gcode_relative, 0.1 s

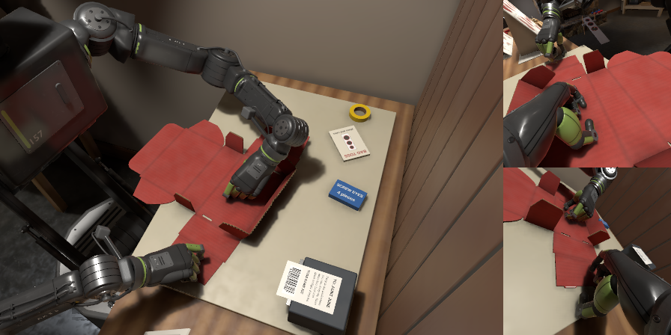R 467 -59 14, 9 18 -98, 47 86 20, 28, tips 16 17 107, 16 77 107, 6 43 74, -10 40 66, -21 39 59. L 434 186 10, -42 0 -91, 1 100 0, 13, tips 18 -26 105, 18 -66 107, 6 -44 73, -10 -40 66, -21 -39 59. Base. Camera 809 -256 895, -34 47 -81, 84 54 -3

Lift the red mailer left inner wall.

T1 G91 G1 X0.3 Y0.1 Z-0.2 A0.0 B0.0 C0.0 S27.9
T2 G91 G1 X0.3 Y0.1 Z-0.2 A0.0 B0.0 C0.0 S6.9
T2 M100 (middle) 0.0 -0.1 -1.2
